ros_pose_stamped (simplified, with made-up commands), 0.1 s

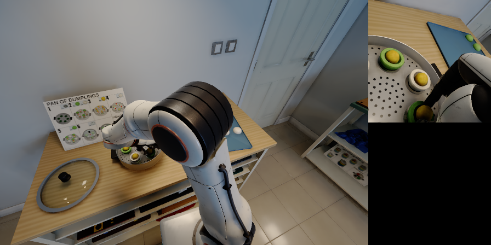R 525 181 81, 0 0 -100, 62 -78 0, 12, tips 22 43 176, 22 88 178, 10 64 89, -14 61 80, -31 59 72. Base. Camera 20 134 748, 69 -21 -70, -29 -96 0
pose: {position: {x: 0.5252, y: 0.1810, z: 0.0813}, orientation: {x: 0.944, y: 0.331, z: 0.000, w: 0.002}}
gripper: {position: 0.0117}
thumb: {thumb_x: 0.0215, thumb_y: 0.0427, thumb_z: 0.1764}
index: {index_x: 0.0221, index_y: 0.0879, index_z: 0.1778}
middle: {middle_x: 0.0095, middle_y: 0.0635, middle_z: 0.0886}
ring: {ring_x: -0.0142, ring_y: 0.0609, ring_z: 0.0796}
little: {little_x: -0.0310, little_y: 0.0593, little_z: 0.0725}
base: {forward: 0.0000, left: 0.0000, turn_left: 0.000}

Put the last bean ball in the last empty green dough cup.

pose: {position: {x: 0.5250, y: 0.1810, z: 0.0814}, orientation: {x: 0.944, y: 0.331, z: 0.000, w: 0.001}}
gripper: {position: 0.0102}
thumb: {thumb_x: 0.0215, thumb_y: 0.0417, thumb_z: 0.1763}
index: {index_x: 0.0221, index_y: 0.0869, index_z: 0.1778}
middle: {middle_x: 0.0095, middle_y: 0.0636, middle_z: 0.0886}
ring: {ring_x: -0.0144, ring_y: 0.0613, ring_z: 0.0791}
little: {little_x: -0.0302, little_y: 0.0586, little_z: 0.0725}
base: {forward: 0.0002, left: -0.0002, turn_left: 0.000}
